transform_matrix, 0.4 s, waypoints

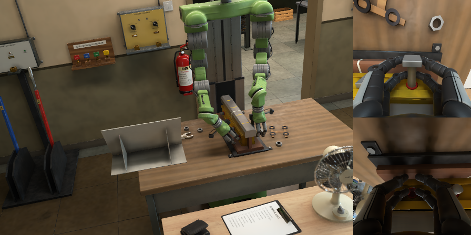R 435 -105 60, 1 62 -79, -100 1 0, 13, tips 18 -14 147, 18 14 147, -18 14 146, -18 -14 147. L 437 33 68, 0 3 -100, 100 -1 0, 29, tips 18 22 146, 18 -23 146, -18 -14 144, -18 14 143. Base. Camera 1933 -592 1099, -87 10 -48, 18 98 -12
right matrix: -0.008 -1.000 0.012 0.435 -0.787 0.014 0.617 -0.105 -0.617 -0.005 -0.787 0.060; gripper: 0.013; thumb: 0.018 -0.014 0.147; index: 0.018 0.014 0.147; middle: -0.018 0.014 0.146; ring: -0.018 -0.014 0.147
left matrix: 0.010 1.000 0.000 0.437 0.999 -0.010 0.033 0.033 0.033 0.000 -0.999 0.068; gripper: 0.029; thumb: 0.018 0.022 0.146; index: 0.018 -0.023 0.146; middle: -0.018 -0.014 0.144; ring: -0.018 0.014 0.143
base: 0.000 0.000 0.000

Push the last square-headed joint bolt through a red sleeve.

right thumb: 0.018 -0.015 0.147; index: 0.018 0.015 0.147; middle: -0.018 0.015 0.147; ring: -0.018 -0.015 0.147
left matrix: 0.009 1.000 0.002 0.437 0.999 -0.009 -0.038 0.027 -0.038 0.002 -0.999 0.066; gripper: 0.014; thumb: 0.018 -0.013 0.127; index: 0.018 0.024 0.114; middle: -0.018 0.021 0.122; ring: -0.018 -0.020 0.123
